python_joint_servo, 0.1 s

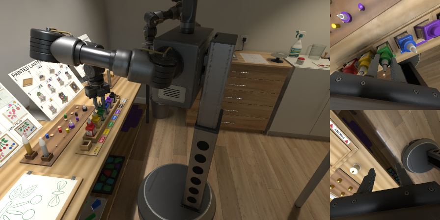R joints 128 63 -132 120 -76 11 -117, 416 -443 174, 0 0 -100, -98 18 0, 50. L joints 102 23 -110 122 -71 1 160, 430 161 109, 0 1 -100, -47 -88 -1, 27. Torso joints 728. Base. Camera -164 882 668, 26 -80 -54, -94 -34 5
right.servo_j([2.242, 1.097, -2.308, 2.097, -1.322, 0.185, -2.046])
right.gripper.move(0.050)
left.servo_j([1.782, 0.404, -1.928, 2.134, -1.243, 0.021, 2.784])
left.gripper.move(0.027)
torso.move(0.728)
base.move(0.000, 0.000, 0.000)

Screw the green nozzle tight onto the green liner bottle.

right.servo_j([2.242, 1.096, -2.308, 2.096, -1.321, 0.185, -2.046])
left.servo_j([1.769, 0.404, -1.933, 2.127, -1.239, 0.007, 2.776])
left.gripper.move(0.015)
